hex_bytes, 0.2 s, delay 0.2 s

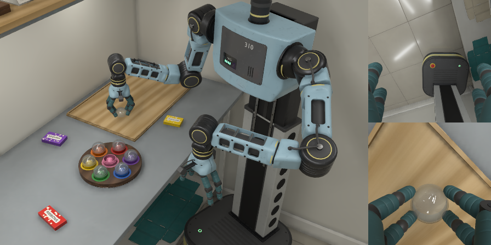R -246 989 1415, 0 100 0, -97 0 -23, 33, tips 19 -25 130, 19 25 131, -19 24 131, -19 -25 131. L 68 916 909, 0 100 0, -64 0 77, 112, tips 19 66 131, 19 -66 131, -19 -66 131, -19 66 131. Base. Camera 1051, 1 59 80, 100 -2 0

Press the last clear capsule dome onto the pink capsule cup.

A4F89E78C8067F4811D608008008008008008008008008008008008008007FC801800800800000800800800800800800800800800800800800800800800
